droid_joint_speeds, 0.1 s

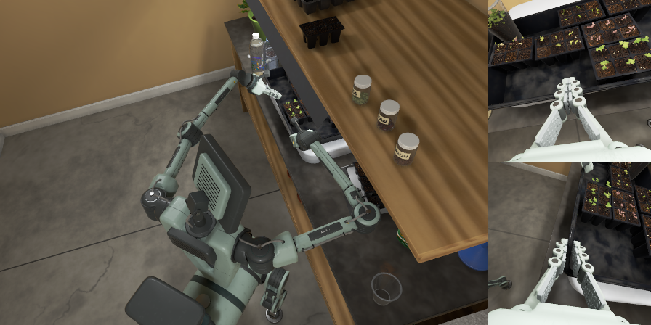R joints 90 45 -82 103 -100 52 15, 662 -49 114, 52 51 -68, 71 -70 1, 11. L joints 86 18 -55 35 -96 68 -35, 863 138 124, 49 -49 -72, -71 -71 0, 0. Torso joints 272. Camera -306 -531 1301, 49 40 -77, 50 -86 -12

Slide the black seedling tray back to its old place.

[-0.02, 0.02, -0.01, 0.05, -0.09, -0.05, 0.03, 0.70, 0.00, 0.00, 0.00, 0.00, 0.00, 0.00, 0.00, 1.00, 0.000]
